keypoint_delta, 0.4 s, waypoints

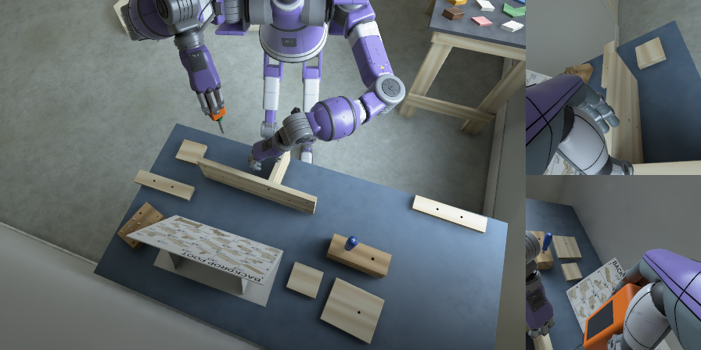R -168 672 514, 0 100 0, 31 0 -95, 34, tips 1 21 122, 19 68 125, 6 73 126, -13 73 121. L -61 991 502, 5 100 -1, 100 -5 2, 45, tips 15 -17 125, 21 -76 126, 4 -76 125, -13 -77 122. Base. Camera 1194, -7 91 41, 100 8 0

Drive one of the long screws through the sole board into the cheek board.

R501498501505500484495500515t517552475i501470487m499481493r504495499 L482500483494501533498499475t500500500i500500500m500500500r500500500 B500500500
